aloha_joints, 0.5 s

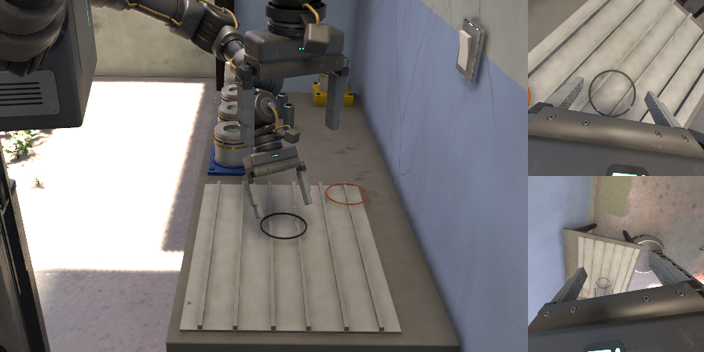R joints 149 52 -136 120 -78 30 -138, 417 -402 409, 0 0 -100, -97 -26 0, 110. L joints 64 19 -94 93 -40 -22 -104, 499 -29 60, 18 -54 -82, -95 -32 0, 109. Torso joints 829. Base. Camera 257 -1056 700, 17 86 -47, 98 -18 2
[1.109, 0.327, -1.643, 1.629, -0.706, -0.375, -1.821, 0.99, 2.601, 0.907, -2.378, 2.101, -1.356, 0.527, -2.403, 1.00, 0.829, 0.000, 0.000, 0.000]

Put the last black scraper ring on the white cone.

[1.075, 0.317, -1.659, 1.578, -0.661, -0.366, -1.873, 0.99, 2.601, 0.907, -2.378, 2.101, -1.356, 0.527, -2.403, 1.00, 0.829, 0.000, 0.000, 0.000]
